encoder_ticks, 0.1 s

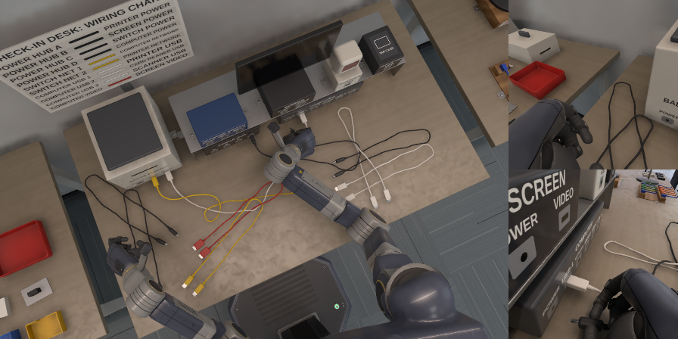R joints 20 31 -51 77 -21 -96 127, 567 -235 773, 47 -2 -88, -4 -100 -1, 1, tips 18 35 107, 19 57 110, 7 45 62, -10 43 55, -22 43 50. L joints 2 6 23 121 2 -81 36, 457 331 873, 38 -29 -88, -61 -79 0, 13, tips 17 -27 107, 17 -67 108, 7 -43 74, -10 -40 66, -22 -39 59. Torso joints 538. Base. Camera 302 36 1996, 17 -8 -98, -42 -91 0
2274,2400,1464,2929,1806,959,3493,1,18,35,107,19,57,110,7,45,62,-10,43,55,-22,43,50,2074,2113,2313,3420,2071,1130,2463,13,17,-27,107,17,-67,108,7,-43,74,-10,-40,66,-22,-39,59,538,0,0,2048

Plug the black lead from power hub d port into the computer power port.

2270,2403,1466,2924,1802,959,3502,0,19,50,98,22,40,99,7,46,61,-10,44,55,-22,43,51,2074,2113,2313,3420,2071,1130,2463,13,17,-27,107,17,-68,108,7,-43,75,-10,-40,66,-22,-39,60,538,0,0,2048
